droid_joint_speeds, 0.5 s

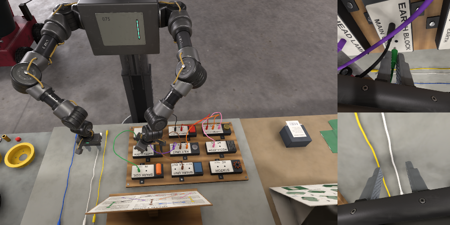R joints 83 18 -124 83 -54 -2 -23, 525 -190 55, -1 0 -100, -1 -100 0, 44. L joints 85 10 -127 72 -34 25 47, 541 51 92, -18 -39 -90, 91 -41 0, 11. Torso joints 905. Base. Camera 1059 180 1032, -61 3 -79, 5 100 0

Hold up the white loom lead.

[-0.15, -0.07, -0.04, -0.22, 0.10, -0.02, -0.10, 1.00, -0.06, -0.03, -0.02, -0.09, 0.02, 0.01, -0.04, 1.00, 0.000, 0.000, 0.000, 0.000]
